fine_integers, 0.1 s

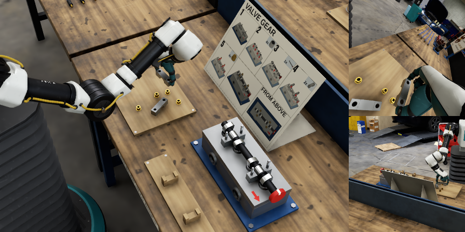R 554 -194 81, 0 -1 -100, 9 100 0, 46, tips 15 6 125, 15 87 125, 6 45 63, -10 43 56, -22 41 51. Base. Camera -161 -1059 1197, 43 48 -76, 75 -66 0
55386,-19444,8058,1349,31339,-79,4553,1475,562,12456,1526,8744,12542,598,4485,6264,-985,4262,5589,-2171,4114,5096,0,0,0

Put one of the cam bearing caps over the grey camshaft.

55048,-23042,9686,4202,31097,-83,3031,1585,1966,12418,1604,7354,12519,598,4487,6255,-1014,4216,5608,-2098,4038,5157,-7,-8,0
